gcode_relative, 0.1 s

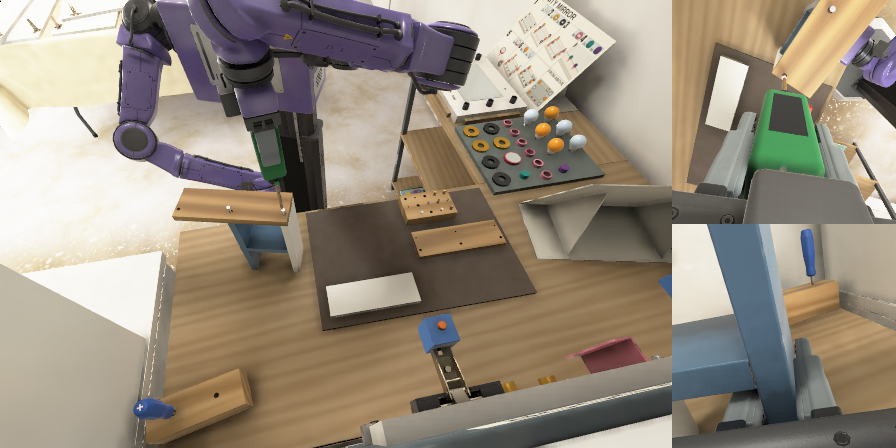R 450 67 85, 99 14 0, 14 -99 0, 20. L 441 184 436, 1 -1 -100, -85 -53 0, 46. Base. Camera 808 385 799, -54 -13 -83, -21 98 -2

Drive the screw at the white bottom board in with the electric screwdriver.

T1 G91 G1 X0.0 Y0.0 Z0.0 A0.0 B0.0 C0.0 S0.0
T2 G91 G1 X-0.2 Y-0.3 Z-2.3 A0.0 B0.0 C0.0 S36.2
